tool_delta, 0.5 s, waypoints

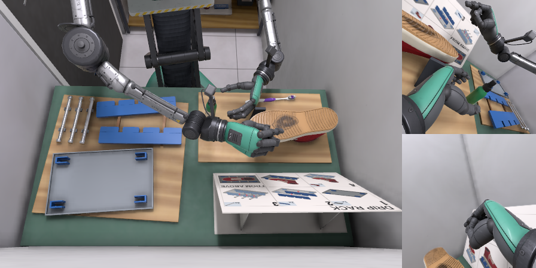R 219 653 260, 94 28 19, 33 -63 -70, 0, tips 22 44 81, 17 47 124, 6 44 74, -10 40 66, -23 38 60. L 111 810 430, -95 21 -22, -22 1 98, 73, tips 15 -3 125, 21 -91 126, 4 -91 125, -12 -92 122, -28 -93 108. Base. Camera 911, 2 93 36, 100 -3 0

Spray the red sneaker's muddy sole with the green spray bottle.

R504502505501501499500t500500500i499501501m500500500r500500500l500500500 L497497506499499499499t500499500i500501500m500502500r500502500l500502501 B500500500
